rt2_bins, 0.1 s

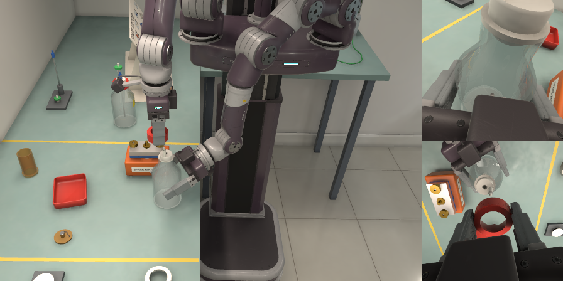R 394 -284 256, 0 -1 -100, 98 18 0, 51. L 387 -282 71, 43 -82 -38, -88 -47 1, 84. Base. Camera 1201 -173 888, -78 2 -63, -1 100 4

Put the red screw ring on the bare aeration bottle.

0 125 132 128 128 129 132 144 128 128 128 128 128 128 56 128 128 128
